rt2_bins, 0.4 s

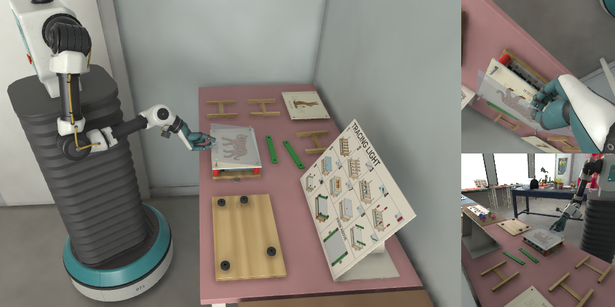R 381 -389 84, 87 -48 -7, -7 0 -100, 0, tips 15 40 123, 23 54 124, 6 53 124, -10 43 56, -22 41 51. Base. Camera -175 -1348 906, 43 65 -62, 83 -55 1

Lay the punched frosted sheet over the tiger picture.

0 128 128 122 156 178 132 255 128 127 128 128 128 128 128 128 128 128 128 128 128 128 128 128 128 128
